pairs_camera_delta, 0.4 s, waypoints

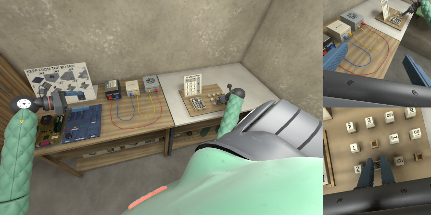R 466 -53 1071, -13 15 98, 97 -18 15, 14. L -401 -38 681, 74 -14 66, 58 64 -51, 110. Base. Camera 839, 0 -64 -77

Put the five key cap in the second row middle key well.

R: position x=-8 y=-13 z=-17 rotation rx=-0.1 ry=+0.0 rz=+0.0 grip=-5 | L: position x=+0 y=+0 z=+0 | base forward=+0 left=+0 turn_left=+0.0
